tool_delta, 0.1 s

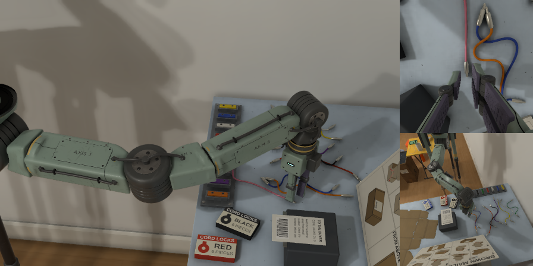R 229 976 950, -1 100 0, 59 0 81, 18. Base. Camera 1015, 0 64 77, 100 0 0

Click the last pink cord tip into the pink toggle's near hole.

R496500519500500497500
